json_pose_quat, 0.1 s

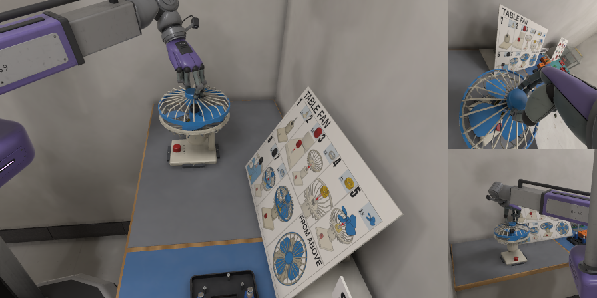R 438 482 225, 0 -1 -100, 77 -63 0, 42, tips 15 17 122, 24 74 123, 6 74 123, -8 29 65, -17 31 57. Camera 718 -220 596, -21 77 -61, 96 27 1
{"arm": {"position": [0.438, 0.482, 0.225], "rotation": [0.002, 0.904, 0.428, -0.002], "gripper": 0.042, "thumb": [0.015, 0.017, 0.122], "index": [0.024, 0.074, 0.123], "middle": [0.006, 0.074, 0.123], "ring": [-0.008, 0.029, 0.065], "little": [-0.017, 0.031, 0.057]}}

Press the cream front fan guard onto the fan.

{"arm": {"position": [0.438, 0.481, 0.221], "rotation": [0.002, 0.903, 0.430, 0.002], "gripper": 0.027, "thumb": [0.016, 0.037, 0.117], "index": [0.023, 0.063, 0.122], "middle": [0.006, 0.063, 0.120], "ring": [-0.008, 0.028, 0.064], "little": [-0.017, 0.031, 0.058]}}
